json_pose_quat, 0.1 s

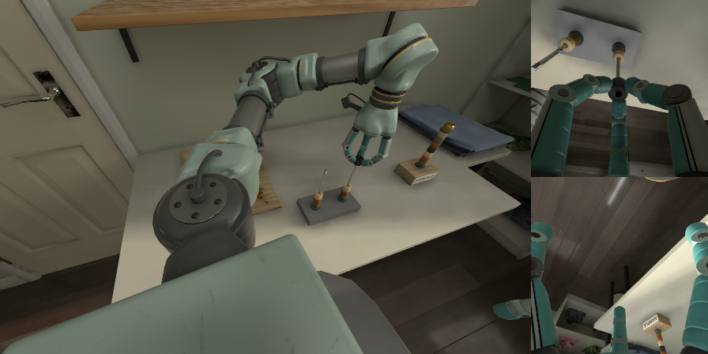R 451 -34 227, 0 0 -100, 0 100 0, 142, tips 0 -82 147, 71 41 147, -71 41 147. L 441 357 201, 0 0 -100, 77 64 0, 17, tips 0 15 146, 15 -9 146, -15 -9 146. Base. Head 67 46. Camera 57 76 550, 26 64 -72, 92 -38 0
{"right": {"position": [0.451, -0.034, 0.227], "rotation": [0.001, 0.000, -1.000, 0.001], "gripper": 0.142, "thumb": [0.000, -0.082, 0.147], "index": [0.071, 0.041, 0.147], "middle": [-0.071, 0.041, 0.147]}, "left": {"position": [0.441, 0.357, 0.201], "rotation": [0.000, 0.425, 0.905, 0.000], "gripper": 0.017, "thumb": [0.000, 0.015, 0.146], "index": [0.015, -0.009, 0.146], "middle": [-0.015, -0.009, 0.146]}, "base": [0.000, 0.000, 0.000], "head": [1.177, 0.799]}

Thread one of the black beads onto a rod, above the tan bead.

{"right": {"rotation": [0.001, 0.000, -1.000, 0.000]}, "left": {"position": [0.441, 0.359, 0.206], "gripper": 0.002, "thumb": [0.000, 0.007, 0.143], "index": [0.002, -0.003, 0.140], "middle": [-0.002, -0.003, 0.140]}, "head": [1.175, 0.799]}
